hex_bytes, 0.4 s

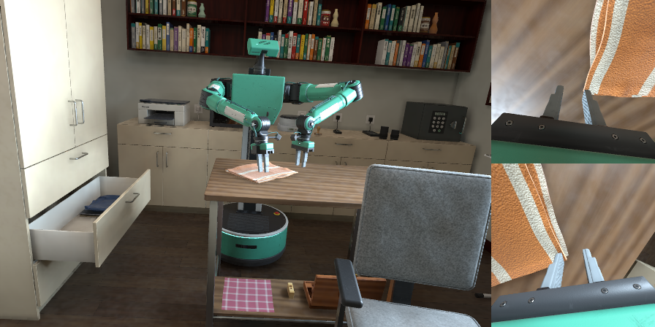R 107 404 1420, 14 98 -16, 59 -21 -78, 32. L 303 405 1569, -1 100 -1, -61 0 79, 32. Base. Camera 909, 2 26 97, 100 -6 0

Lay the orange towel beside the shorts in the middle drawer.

8D761171085D794B6CA2C92F7CC7798037EFB6BA0C800800800
